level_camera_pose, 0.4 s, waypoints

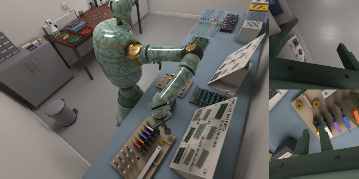R 31 698 301, 1 100 1, -87 1 -50, 22. L 96 991 1122, 0 100 0, -43 0 90, 110. Base. Camera 1697, -12 77 63, 99 15 0
R508674325501600501413501450022 L524748530500600500457500590110 B500500500

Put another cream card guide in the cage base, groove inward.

R472684306500600500432500427022
